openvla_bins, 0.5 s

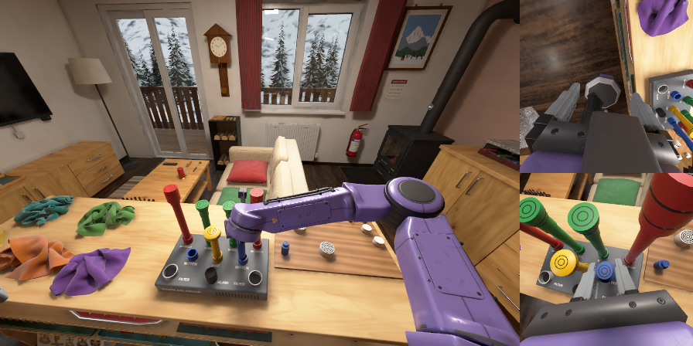R -68 185 579, -18 36 91, 95 -16 25, 31. L -534 261 298, 0 84 54, 48 -47 74, 94. Base. Camera 711, 0 -84 -54

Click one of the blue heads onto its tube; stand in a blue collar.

129 135 134 128 128 128 0 128 128 128 128 128 128 255 128 128 128
